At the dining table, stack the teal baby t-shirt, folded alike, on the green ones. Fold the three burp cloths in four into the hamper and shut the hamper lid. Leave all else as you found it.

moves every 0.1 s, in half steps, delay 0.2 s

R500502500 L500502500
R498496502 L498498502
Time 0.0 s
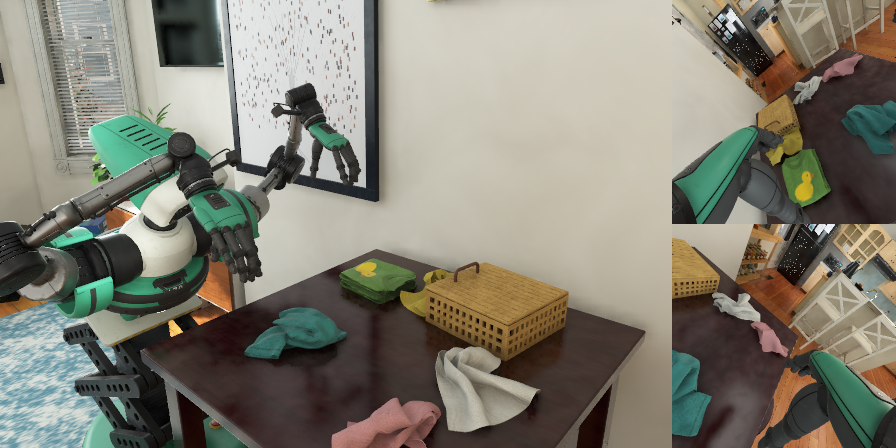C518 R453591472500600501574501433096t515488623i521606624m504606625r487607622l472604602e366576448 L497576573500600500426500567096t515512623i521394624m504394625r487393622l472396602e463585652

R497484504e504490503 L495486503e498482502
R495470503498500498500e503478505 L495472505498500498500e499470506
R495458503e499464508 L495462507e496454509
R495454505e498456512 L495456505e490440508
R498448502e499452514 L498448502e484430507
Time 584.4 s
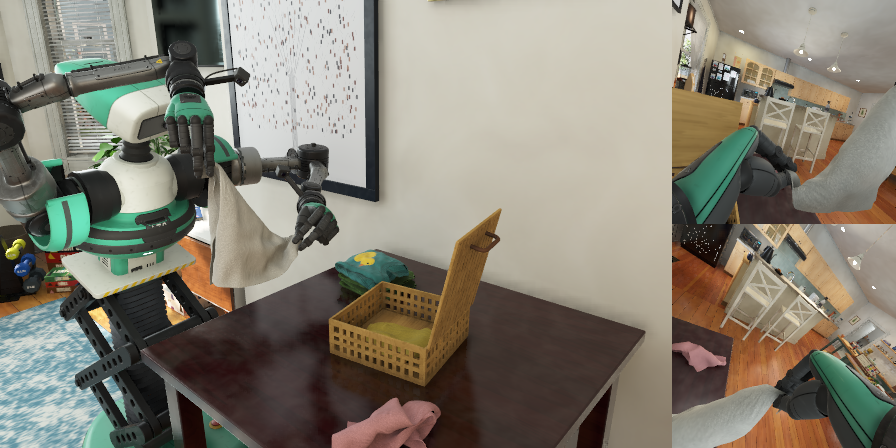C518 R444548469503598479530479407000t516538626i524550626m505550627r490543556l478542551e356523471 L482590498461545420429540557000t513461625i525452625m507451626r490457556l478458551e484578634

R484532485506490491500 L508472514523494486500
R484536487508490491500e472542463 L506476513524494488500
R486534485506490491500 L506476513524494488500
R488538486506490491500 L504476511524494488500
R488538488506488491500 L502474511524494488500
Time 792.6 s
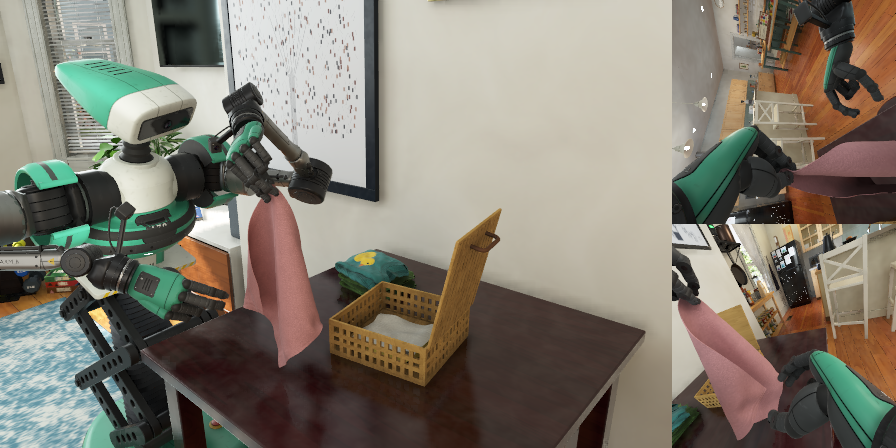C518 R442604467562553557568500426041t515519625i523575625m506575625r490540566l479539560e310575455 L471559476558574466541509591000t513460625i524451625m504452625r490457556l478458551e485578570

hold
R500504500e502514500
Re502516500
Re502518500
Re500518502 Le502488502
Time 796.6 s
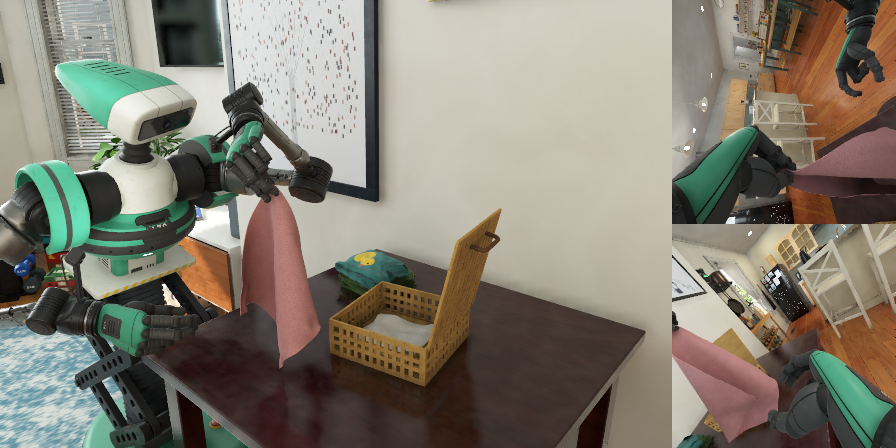C518 R430611459578526557559500419041t515519625i523575625m506575625r490540566l479539560e300617478 L471559476558574466541509591000t513460625i524451625m504452625r490457556l478458551e485578570

hold
hold
hold
hold
hold
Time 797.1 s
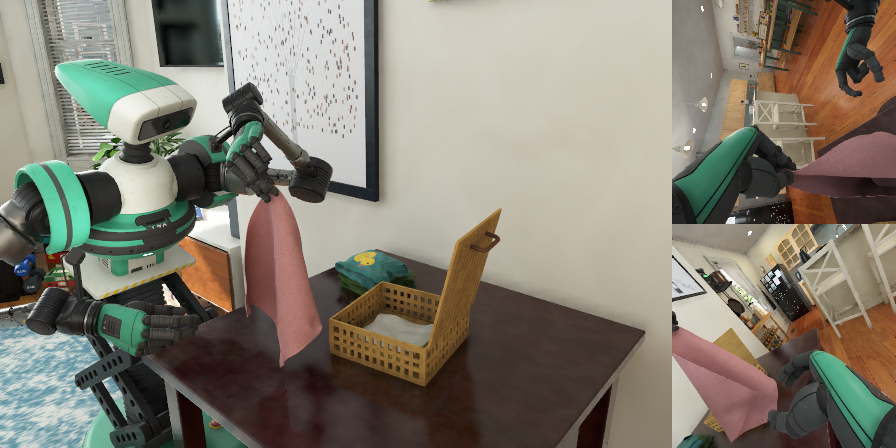C518 R431611459578526557559500419041t515519625i523575625m507575625r490540566l479539560e300617478 L471559476558574466541509591000t513460625i524451625m504452625r490457556l478458551e485578570

hold
hold
hold
hold
hold
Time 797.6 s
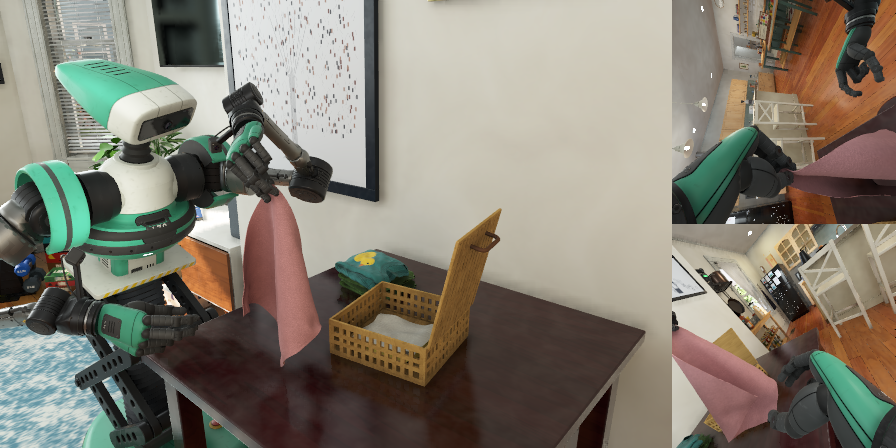C518 R431611459578526557559500419041t515519625i523575625m507575625r490540566l479539560e300617478 L471559476558574466541509591000t513460625i524451625m504452625r490457556l478458551e485578570

hold
hold
R505504497502496500500
R513504494502492498500
R518504491502488498500
R522504490502484498500e531504475
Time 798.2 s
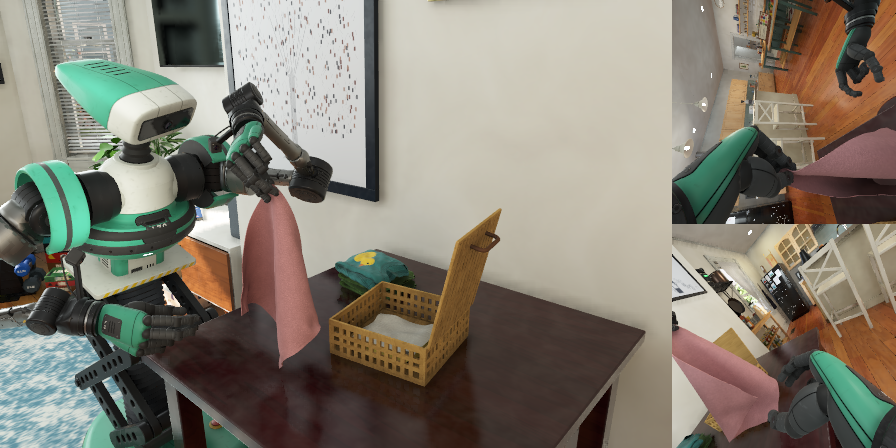C518 R431611459577526558560500420041t515519625i523575625m507575625r490540566l479539560e300617477 L471559476558574466541509591000t513460625i524451625m504452625r490457556l478458551e485578570

R524504492503482496500e539510476
R526504492505480497500
R527506495505480497500
R527504499503480496500
R524504502503480496500
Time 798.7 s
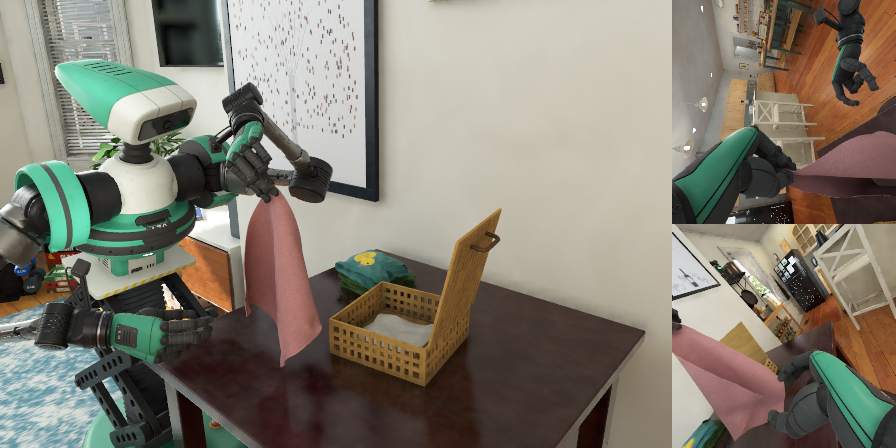C518 R437612458568522570571501430041t515519625i523575625m506575625r490540566l479539560e310621472 L471559476558574466541509591000t513460625i524451625m504452625r490457556l478458551e485578570

R524504502504480499500
R524506504504480499500
R521506506505480497500
R521506510505478497500
R520504512503478496500
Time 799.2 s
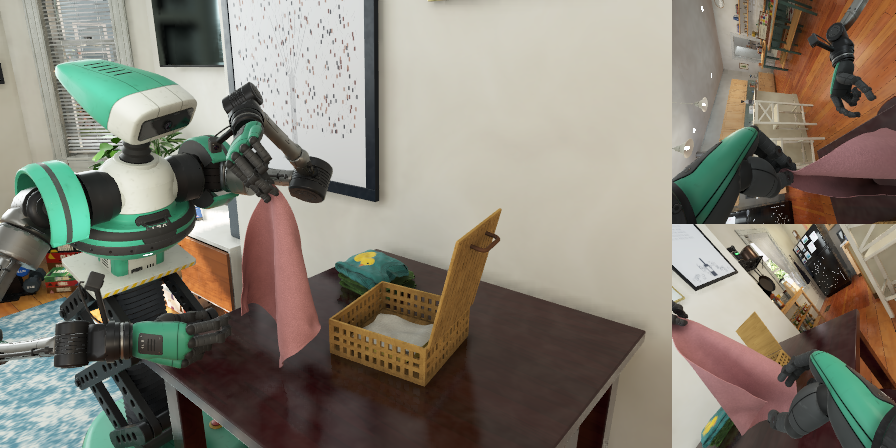C518 R443612458554517583584501445041t515519625i523575625m506575625r490540566l479539560e325626469 L471559476558574466541509591000t513460625i524451625m504452625r490457556l478458551e485578570

R520504512503480496500
R520506512504480499500
R520506514504480499500
R520506516503480496500
R517504519
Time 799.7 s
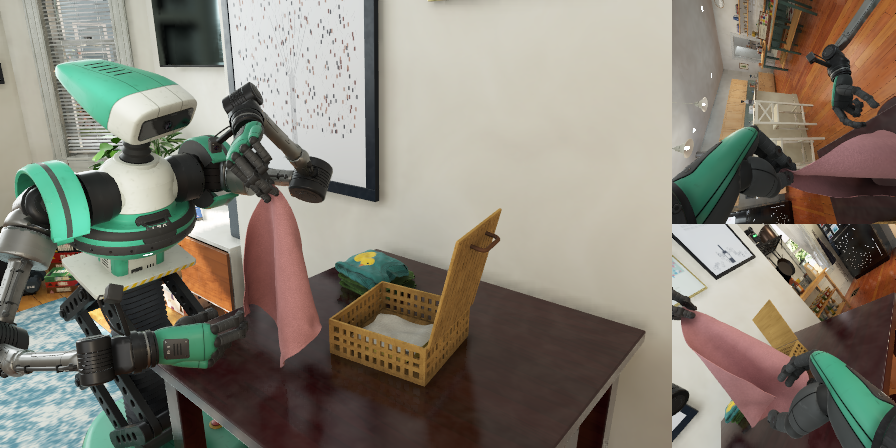C518 R448613462536512593593501464041t515519625i523575625m506575625r490540566l479539560e338628468 L471559476558574466541509591000t513460625i524451625m504452625r490457556l478458551e485578570

R512504523
R509506528500500500500
R508506532
R508506532
R505506529
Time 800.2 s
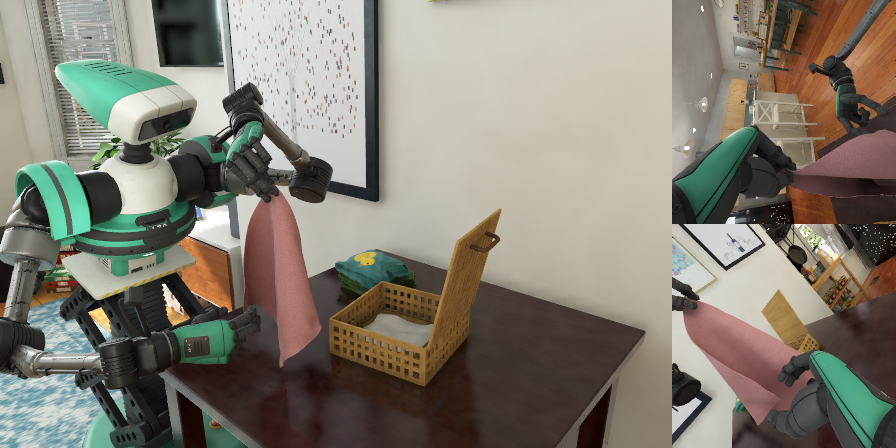C518 R452614468528510596596499472041t515519625i523575625m507575625r490540566l479539560e344629468 L471559476558574466541509591000t513460625i524451625m504452625r490457556l478458551e485578570

R504504525
R503502519
R500502510
hold
hold
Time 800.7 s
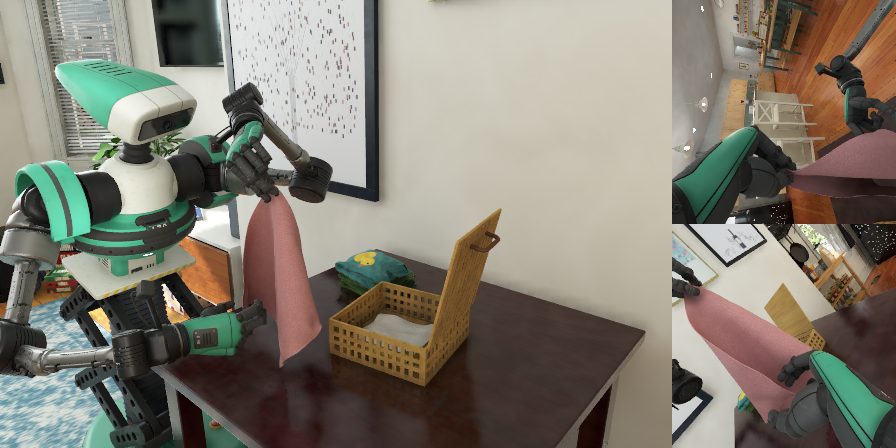C518 R454615475528510596596499472041t515519625i523575625m507575625r490540566l479539560e343631470 L471559476558574466541509591000t513460625i524451625m504452625r490457556l478458551e485578570

R500502500
hold
hold
hold
Rt500504499i500498500m500498500
Rt500506499i500496500m500496500
